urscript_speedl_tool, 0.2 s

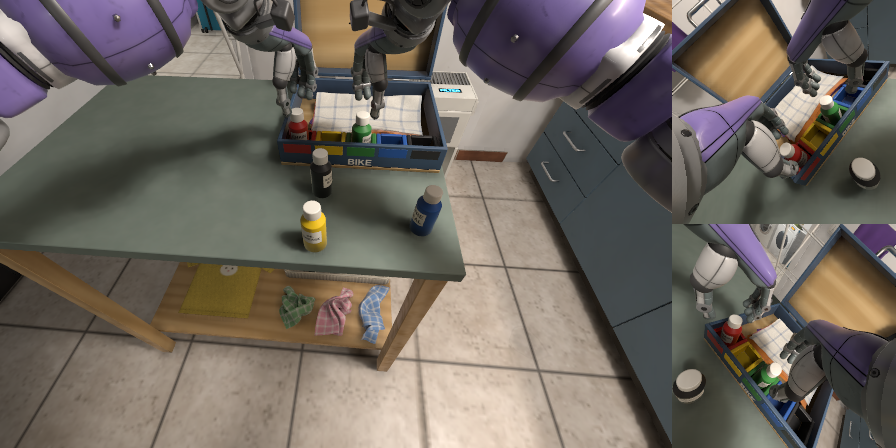R 56 258 471, 0 100 0, -30 0 95, 46, tips 15 16 124, 21 78 126, 4 78 125, -13 78 122. L -68 258 477, 0 100 1, -45 0 -89, 47, tips 15 -16 124, 22 -77 125, 4 -78 125, -12 -78 121. Base. Head 5 52. Camera 397, 0 79 62, 100 0 0

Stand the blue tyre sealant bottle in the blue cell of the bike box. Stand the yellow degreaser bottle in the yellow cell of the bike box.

speedl(in_tool([-0.017, -0.106, -0.011, 0.00, 0.00, 0.00]), a=5) # right
rq_move(131) # right
set_thumb([0.000, 0.000, 0.000]) # right
set_index([0.000, 0.000, 0.000]) # right
set_middle([0.000, 0.000, 0.000]) # right
set_ring([0.000, 0.000, 0.000]) # right
speedl(in_tool([0.065, 0.094, -0.008, 0.00, 0.00, 0.00]), a=5) # left
rq_move(131) # left
set_thumb([0.000, 0.000, 0.000]) # left
set_index([0.000, 0.000, 0.000]) # left
set_middle([0.000, 0.000, 0.000]) # left
set_ring([0.000, 0.000, 0.000]) # left
set_base([0.000, 0.000, 0.00])
set_head([0.00, 0.00])
